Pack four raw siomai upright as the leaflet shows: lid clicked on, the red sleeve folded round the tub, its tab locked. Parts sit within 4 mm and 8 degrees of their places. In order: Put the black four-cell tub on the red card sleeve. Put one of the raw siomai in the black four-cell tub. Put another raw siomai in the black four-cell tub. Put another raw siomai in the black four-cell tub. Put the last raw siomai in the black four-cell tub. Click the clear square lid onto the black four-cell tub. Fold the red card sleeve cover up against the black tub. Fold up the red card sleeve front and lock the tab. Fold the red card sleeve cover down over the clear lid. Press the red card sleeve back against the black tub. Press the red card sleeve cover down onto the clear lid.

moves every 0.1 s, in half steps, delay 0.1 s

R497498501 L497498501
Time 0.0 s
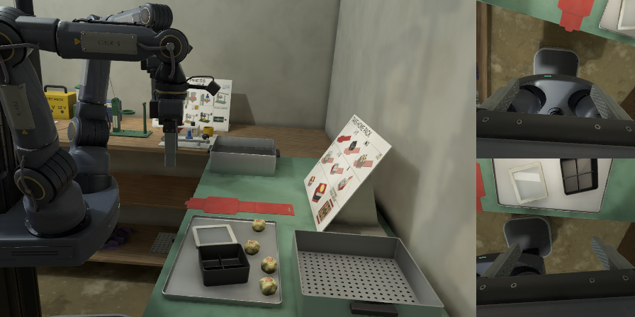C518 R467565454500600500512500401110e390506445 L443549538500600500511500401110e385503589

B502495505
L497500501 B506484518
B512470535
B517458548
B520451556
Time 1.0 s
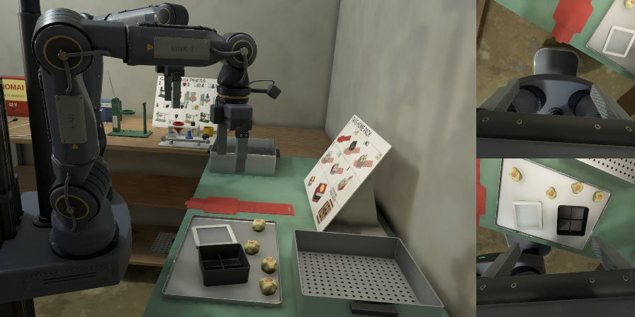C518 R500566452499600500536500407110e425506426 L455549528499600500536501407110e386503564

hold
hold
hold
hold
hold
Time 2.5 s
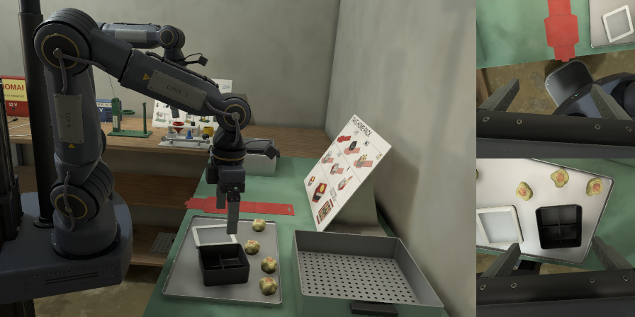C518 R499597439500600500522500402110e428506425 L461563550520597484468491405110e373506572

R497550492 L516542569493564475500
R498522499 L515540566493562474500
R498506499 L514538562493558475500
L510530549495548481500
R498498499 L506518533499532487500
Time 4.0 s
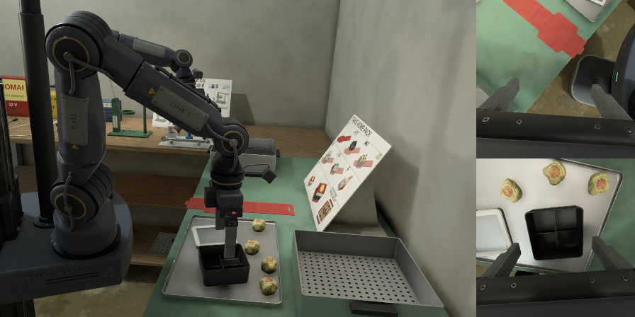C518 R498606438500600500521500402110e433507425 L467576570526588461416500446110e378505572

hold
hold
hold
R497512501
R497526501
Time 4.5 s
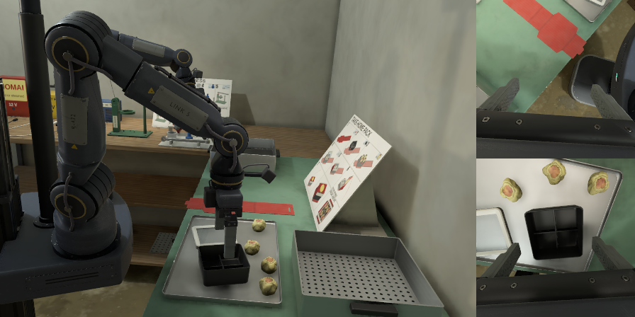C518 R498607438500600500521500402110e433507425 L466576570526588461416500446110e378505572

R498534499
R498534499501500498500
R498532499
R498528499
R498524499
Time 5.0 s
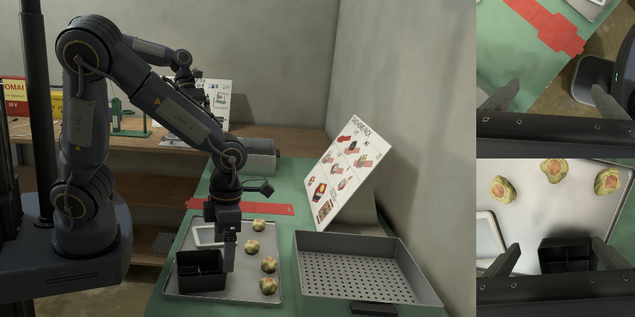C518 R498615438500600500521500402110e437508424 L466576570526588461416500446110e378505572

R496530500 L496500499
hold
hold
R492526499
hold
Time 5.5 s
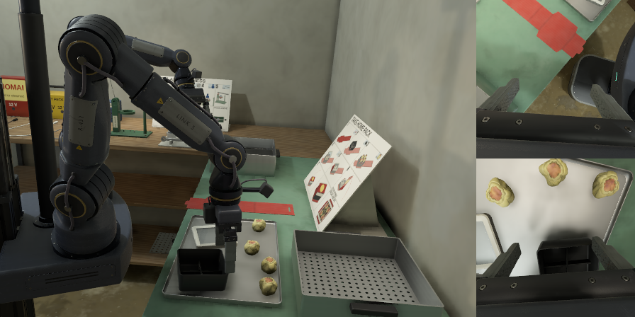C518 R499616438503600495522495402110e439508424 L466576571526588460416500445110e378505572

R491522501
R491506501514500508500
R490488498516500509500
R493472497517500507500
R494462498513500505500
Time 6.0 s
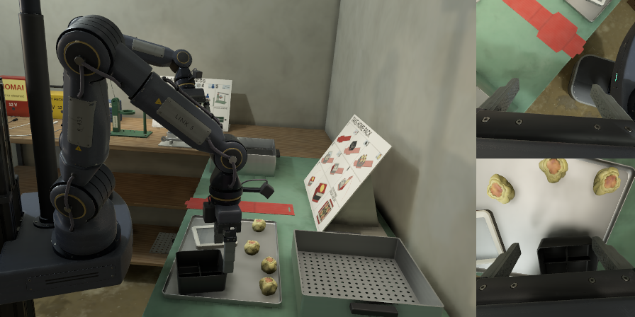C518 R498614437499600500522500402110e438508424 L466576570525588461416500446110e378506572

R496472500
R497488501504500501500
R497498501
hold
R498498499501498498500
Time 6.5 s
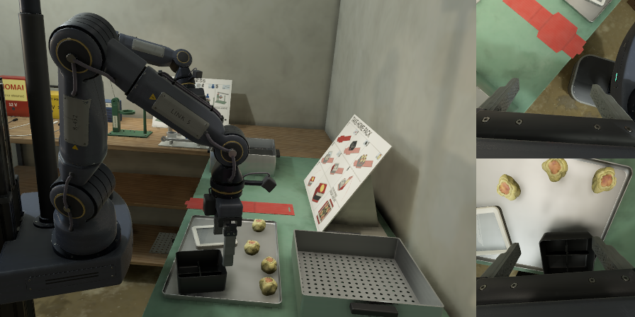C518 R498610437497600505522505403110e435507424 L466576570526588461416500446110e378505572

R494498498501484498500
R490496494501466498500
R484496491499448497500
R480494490499438497500
R480494490499432497500
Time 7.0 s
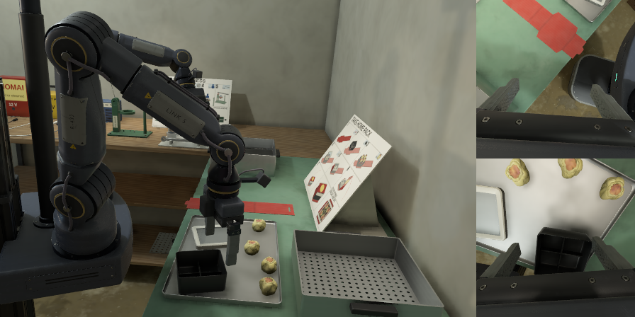C518 R495609436498600504549504413110e433507424 L466576570525588461416500446110e378505572

R481494488499432497500
R481494488499432497500
R481494488499432497500
R480494490499430497500
R480494490499432497500
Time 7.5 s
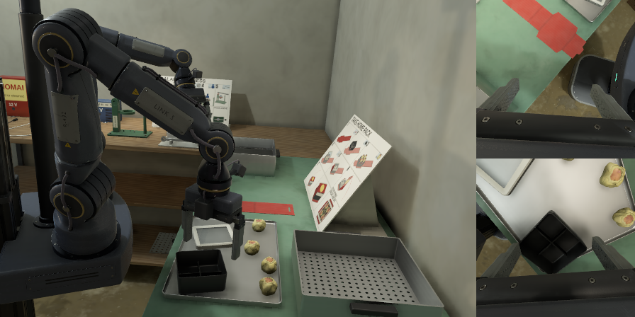C518 R491608433498600502591502458110e428506425 L466576570525588461416500446110e378505572

R483494489499432497500
R483494489499434497500
R484494491499442497500
R488494493499456497500
R493498497500476500500
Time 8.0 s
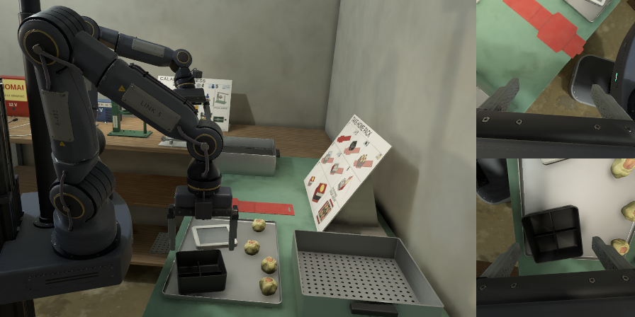C518 R487607431500600500599500513110e422505426 L466576570526588461416500446110e378505572

R496500499500492500500
hold
R498498499
R498500499
R498512499
R499526497
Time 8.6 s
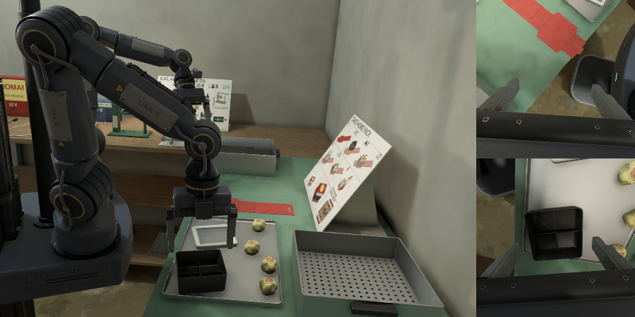C518 R487607430500600500598500520110e421505426 L466576570526588461416500446110e378505572

R499532497
R501534498
R500530500
R497528501
R496524500
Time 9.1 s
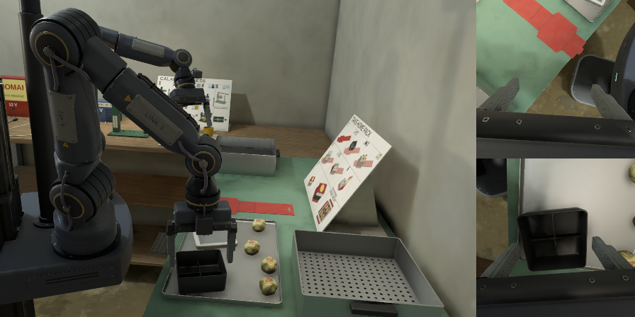C518 R487615430500600500598500520110e427506425 L466576570526588461416500446110e378505572

R498522499
R498512499
hold
hold
hold
R498498499500500500497
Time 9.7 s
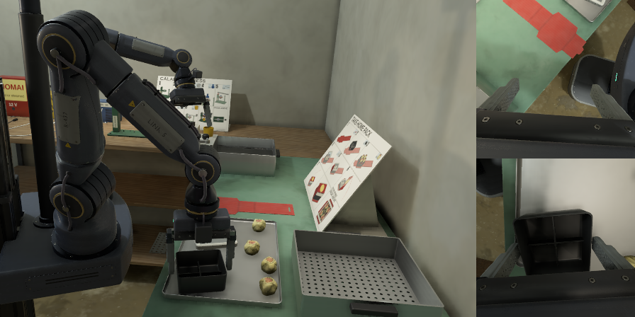C518 R487619430500600500598500520110e430506425 L466576570526588461416500446110e378505572

hold
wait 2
R498500499500500500497
hold
R498500499500500500497
hold
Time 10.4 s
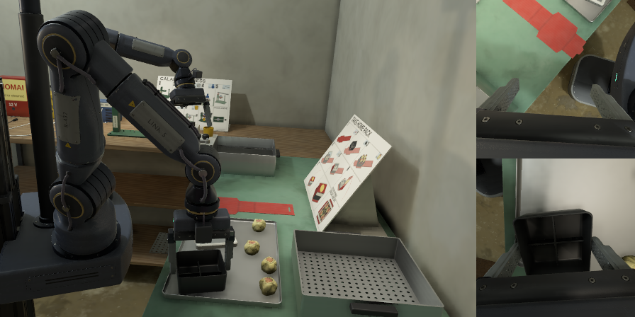C518 R487619430500600500598500520104e430506425 L466576570526588461416500446110e378505572

R499498502500500500497
hold
R498498499500500500497
hold
hold
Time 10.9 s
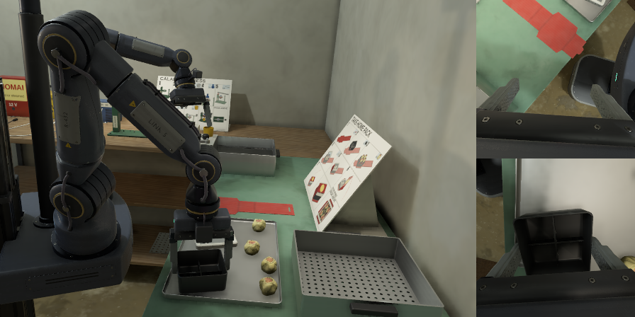C518 R487619430500600500598500520099e430506425 L466576570526588461416500446110e378505572

hold
R498482499
R499460504
R500436517
R502422538
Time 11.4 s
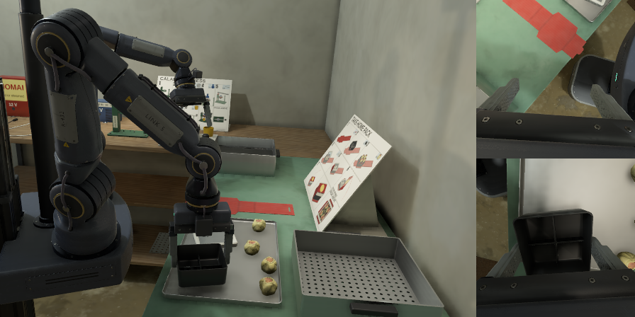C518 R487614430500600500598500520099e427506425 L466576570525588461416500446110e378505572

R503442574500506500500
R506472608500510500500
R508492626500510500500
R507498628500510500500
R506500630500508500500
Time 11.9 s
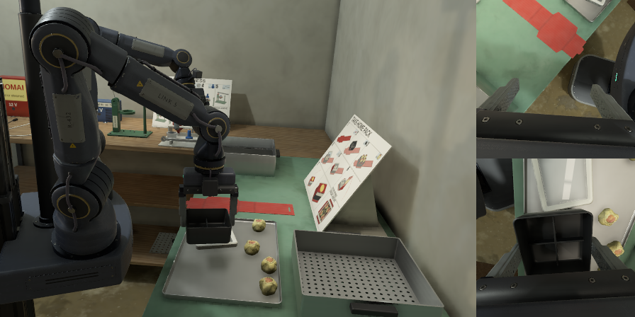C518 R488604455500600499599500514099e426506425 L466576570526588461416500445110e378505572

R507502632502508501500
R508502630503508499500e594518524
R508500630503510499500
R508500630502510501500
R506500630500508500500
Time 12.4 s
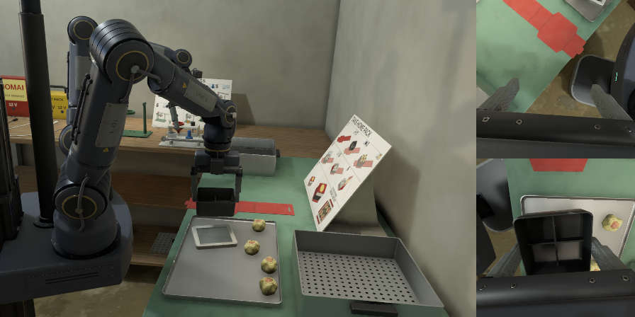C518 R491604489500600500600500505099e449510430 L466576570526588461416500445110e378505572

R506500631501508498500
R506500630501510498500
R506506621503510499500 L498498499
R506516604503508499500
R504528566
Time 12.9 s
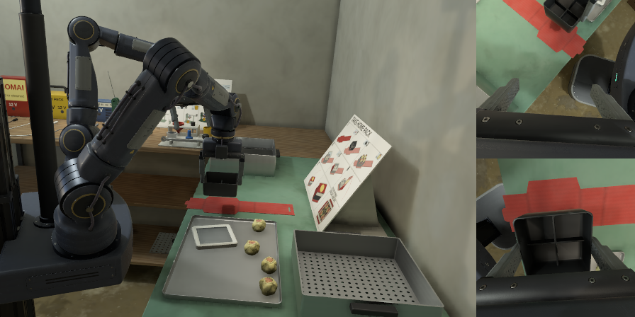C518 R493605523500600500600500497099e467517452 L466576570526588461416500445110e378505572

R503532525
R501522503
R499508497
hold
hold
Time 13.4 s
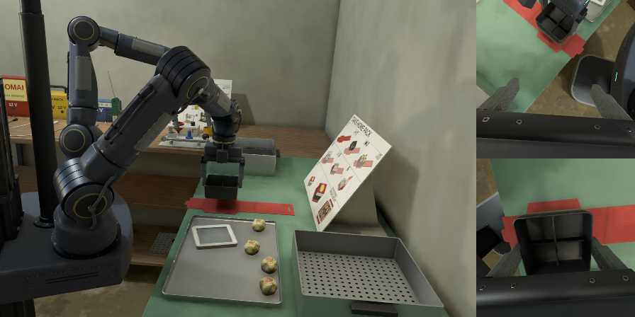C518 R493611529501600500600499496099e472521460 L466576570526588461416500446110e378505572

hold
hold
hold
R501498498
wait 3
R499512497
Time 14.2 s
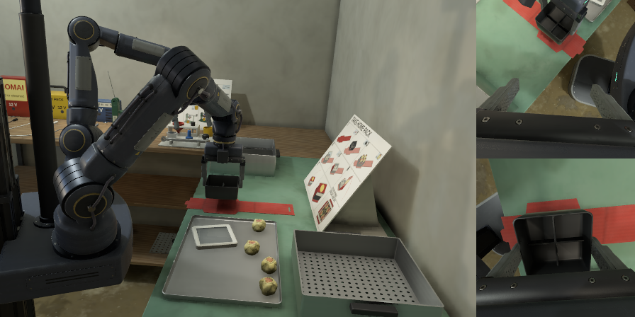C518 R493610529501600500600499496099e472521460 L466576570526588461416500446110e378505572

R499524497
R498534499499500502500
R498536499
R498530499
R498520499
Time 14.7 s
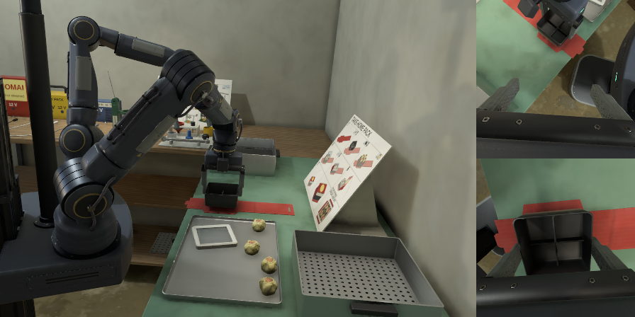C518 R494618529500600500600500496099e474523462 L466576570526588461416500446110e378505572

hold
R499502497
hold
hold
R498498499500500500511
hold
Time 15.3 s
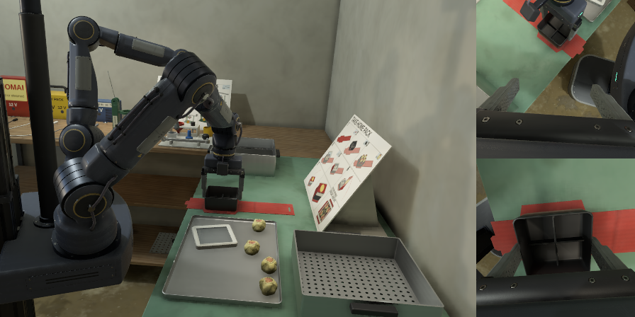C518 R493620529500600500600500496099e475524463 L466576570526588461416500446110e378505572

hold
hold
hold
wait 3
R499486497
R499468497
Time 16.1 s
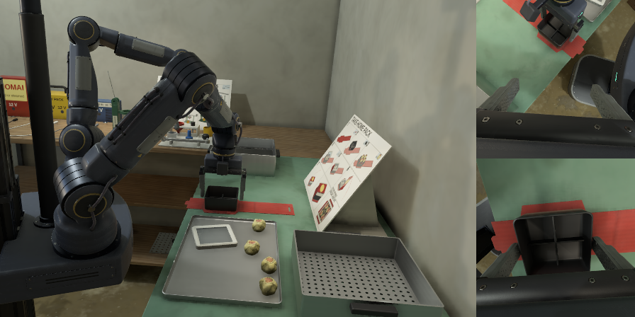C518 R493620529500600500600500496110e475524463 L466576570526588461416500446110e378505572

R498446499
R498438499
R498444499
R499460497
R499478497
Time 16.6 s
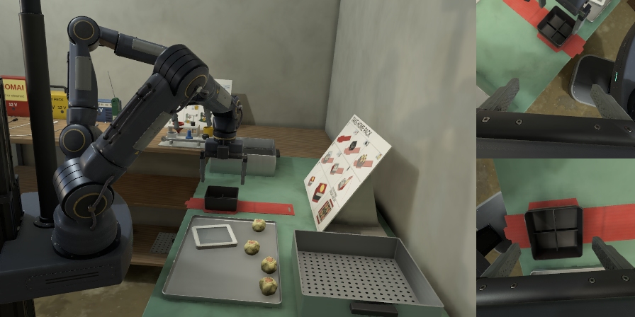C518 R493607529500600500600500496110e471520460 L466576570526588461416500446110e378505572

hold
hold
hold
R509500482500506500460
R522500461500514500460
R543500431501526498460
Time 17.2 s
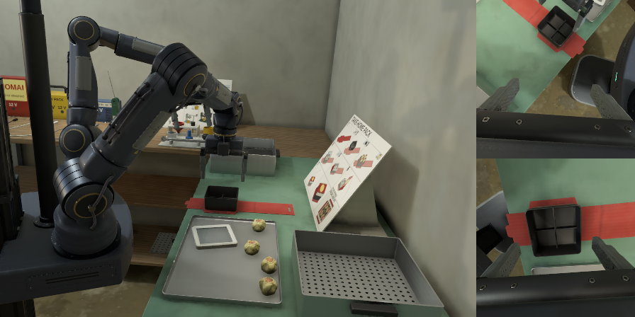C518 R494605528500600500600500495110e470519458 L466576570526588461416500446110e378505572

R559502407501536498500
R569502387500544500460
R573502383500548500460
R571504386500548500471
R564508399500546500500e499506459
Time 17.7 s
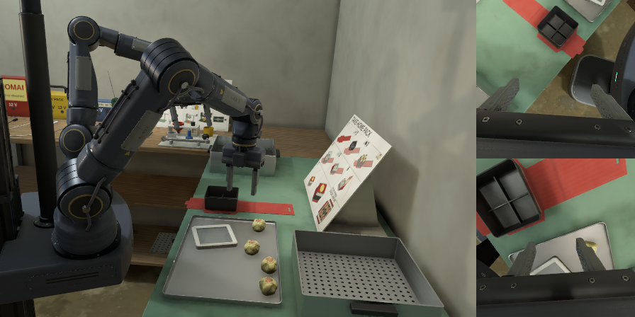C518 R510606504500600500593500462054e467517445 L466576570526588461416500446110e378505572

R539520434500528500500
R521530463
R504522489
R499508497
hold
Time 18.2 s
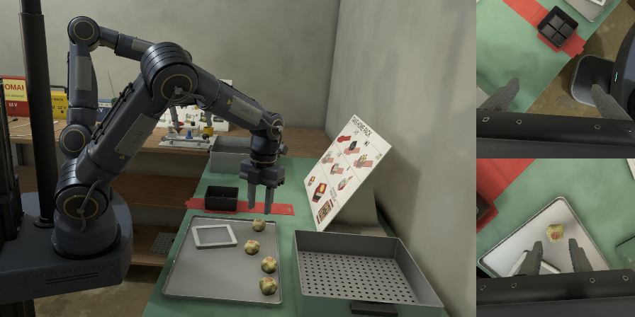C518 R520611488500600500582500443040e468519439 L466576570526588461416500445110e378505572

hold
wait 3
R497500501
hold
hold
hold
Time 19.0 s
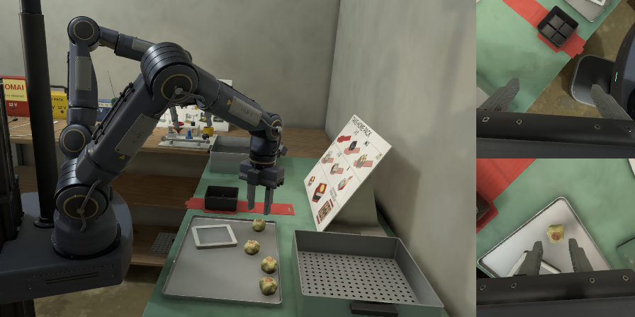C518 R519611489500600500583500444040e468519439 L466576570526588461416500446110e378505572

R499510497500500500497
R499524497
R499532497
R498534499
R496530499
R498524499
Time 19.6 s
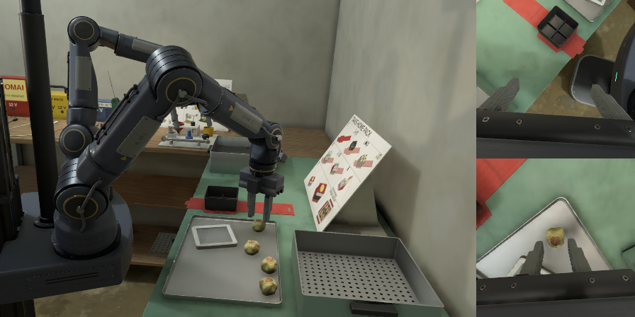C518 R520617488500600500583500443037e471520440 L466576570526588461416500446110e378505572

R498512499
R498504499
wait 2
R498498499500500500497
R498498499500500500496
hold
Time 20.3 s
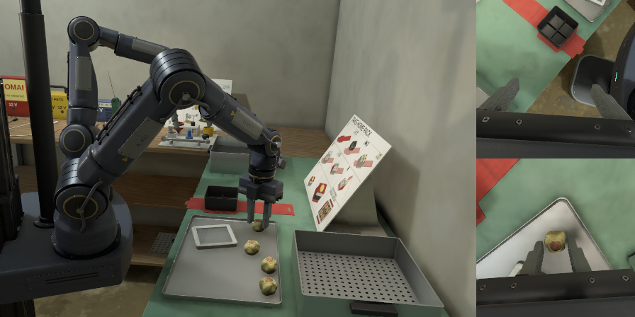C518 R519621488500600500582500443037e472521441 L466576570526588461416500446110e378505572

R498498499500500500497
hold
R498500499500500500497
hold
hold
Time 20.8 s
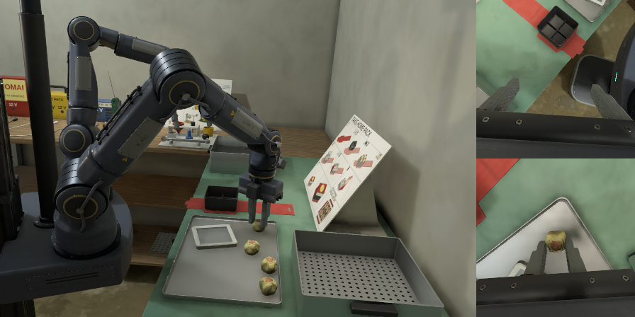C518 R519621488500600500582500443028e472521441 L466576570526588461416500446110e378505572

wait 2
R498484499
R497464501
R495438507
R491424516501502498500
R477434547499506497500
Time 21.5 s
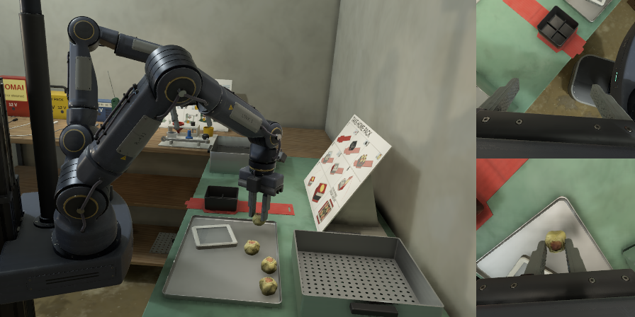C518 R519614489500600500582500443027e469519440 L466576570526588461416500446110e378505572

R462458579500512500500
R453482602499516502500
R450494609500516500500
R449500611500516500500
R447502610500516500500
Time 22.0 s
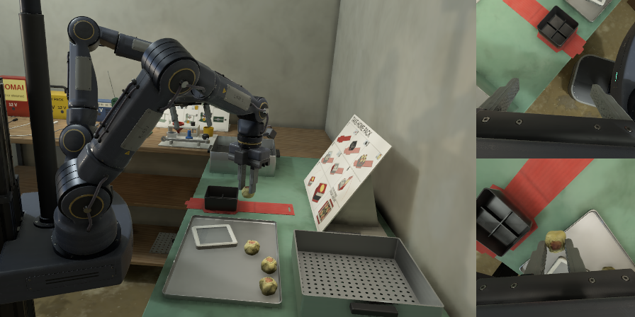C518 R510604509500600500576500435027e468517450 L466576570526588461416500445110e378505572

R454504600501514498500
R460508583501512498500
R475518552502508501500
R488526525502504501500
R496520505
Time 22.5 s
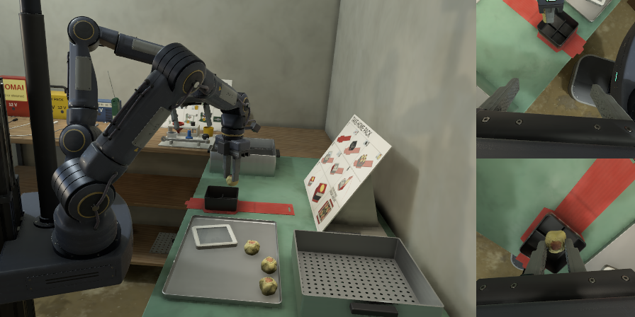C518 R499606533501600499568499426027e469520466 L466576570526588461416500446110e378505572

hold
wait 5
R499498497
hold
hold
R498510499500498500500e511508500
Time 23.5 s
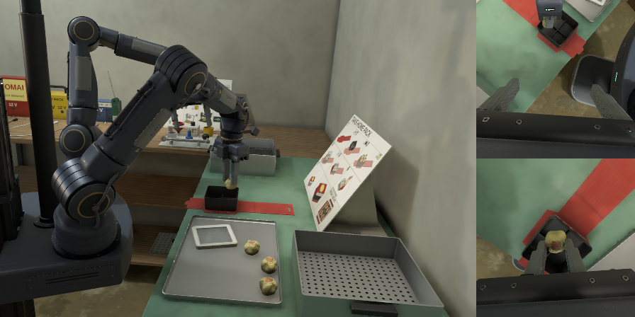C518 R499609534501600500568499426027e470520467 L466576570526588461416500446110e378505572

R496524499
R496532499
R498530499
R499528497
R499528497
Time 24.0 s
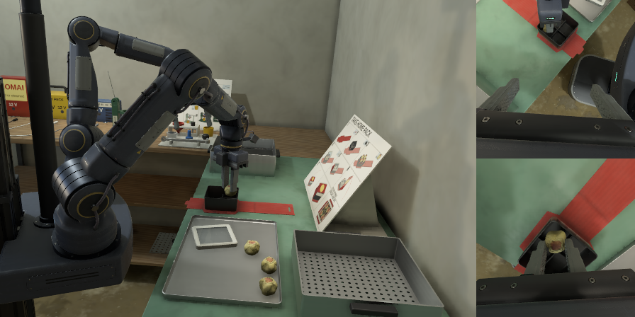C518 R499616534500600500568499427027e472522468 L466576570526588461416500446110e378505572

R498522499
R498514499
R499506497
R499502497
hold
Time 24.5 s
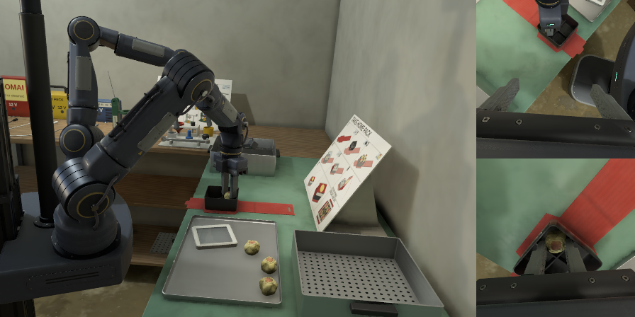C518 R499620534500600500568499427027e473524470 L466576570526588461416500446110e378505572

hold
R498498499500498500505
hold
hold
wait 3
R499482497
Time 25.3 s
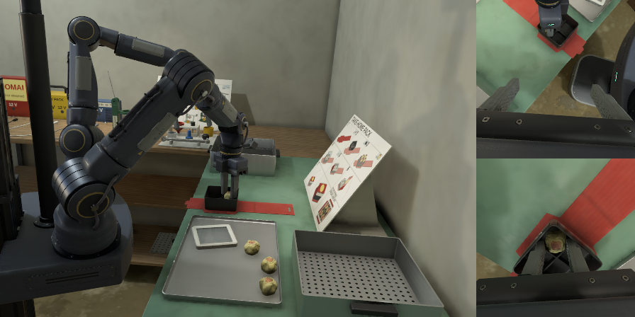C518 R499620534500600500569499427032e473524470 L466576570526588461416500446110e378505572

R499462497
R500442494
R503436482
R512456438500498500500
R523480393501496503500
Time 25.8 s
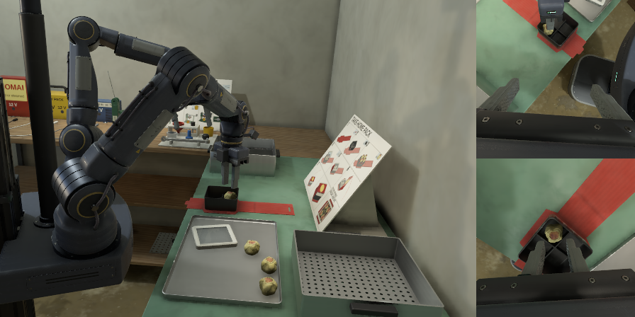C518 R499610532501600500569499427032e470520466 L466576570526588461416500446110e378505572

R529496367501494503500
R531500364500492500500
R529500363498492499500
R529500363500492500500
R528500365500494500500
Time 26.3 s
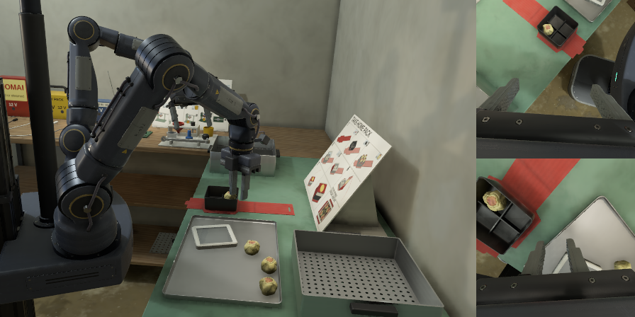C518 R506608501500600500573500432032e464515444 L466576570526588460416500446110e378505572

R528502365500494500500
R528500371498494499500
R524502385498494499500
R517510421500496500500
R509520456
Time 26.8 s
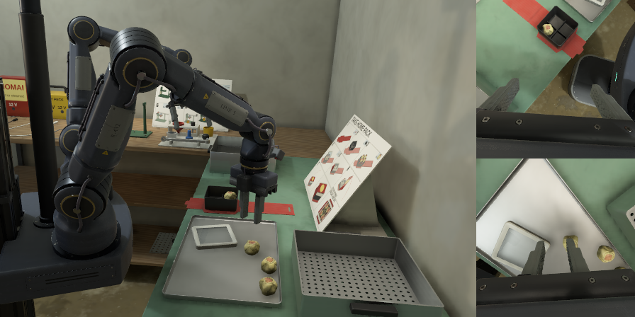C518 R514608467500600501577500436032e455513430 L466576570526588461416500446110e378505572

R503516482497498501500
hold
hold
hold
hold
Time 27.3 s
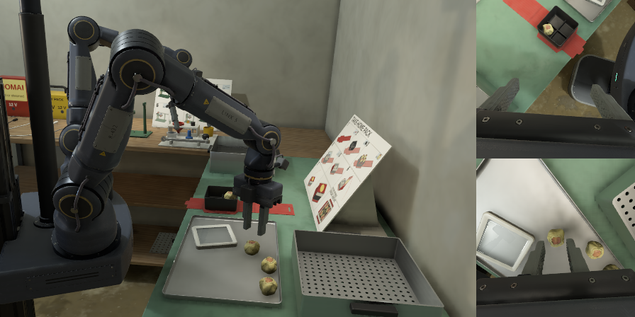C518 R515611461499600500578501437032e456513429 L466576570526588461416500446110e378505572

hold
R497498501
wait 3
R499512502501500498504
R499524502
R500532500
R500532500
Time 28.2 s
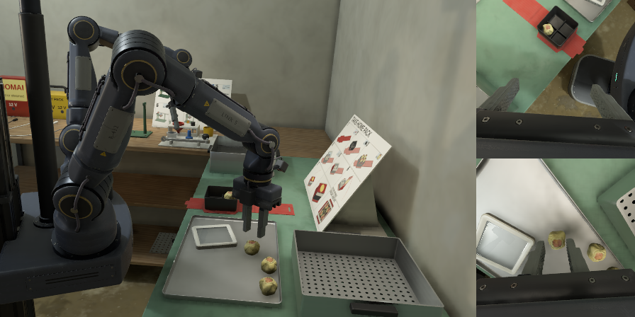C518 R515614461500600500578500437032e457514429 L466576570526588461416500446110e378505572

R498530499
R498524499
R498512499
R498504499
hold
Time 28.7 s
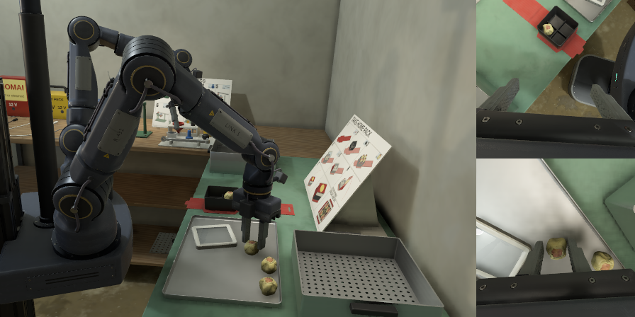C518 R516621461500600500578500437036e461516430 L466576570526588461416500446110e378505572

hold
R498498499500500500497
R498498499500500500496
hold
R498498499501500498497
hold
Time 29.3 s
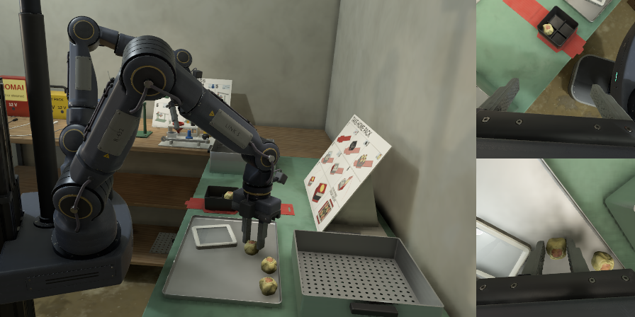C518 R516621461500600500578500437029e461516430 L466576570526588461416500446110e378505572

R498498499500500500497
hold
hold
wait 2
R498482499
R497462501
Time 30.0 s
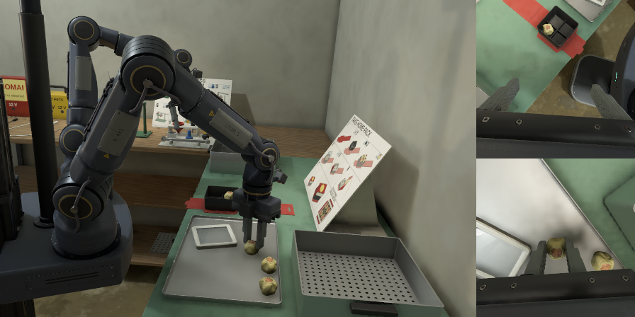C518 R516621461500600500578500437028e460516430 L466576570526588461416500446110e378505572

R494434509
R488420523
R474434559500502500500
R459462591500506500500e497494514
R452486610500508500500
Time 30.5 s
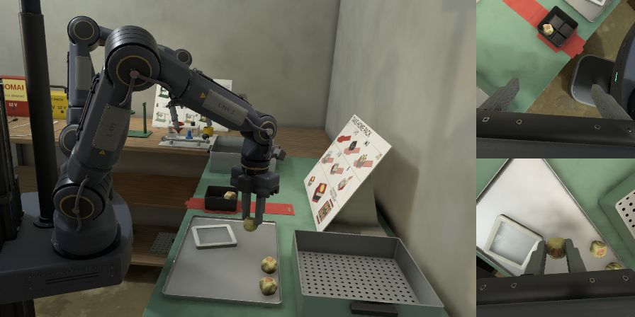C518 R513606467501600501577500436028e453512430 L466576570526588461416500446110e378505572

R450496616500508500500
R448500619500508500500
R445500620500508500500
R447500617502506501500
R450500616502506501500
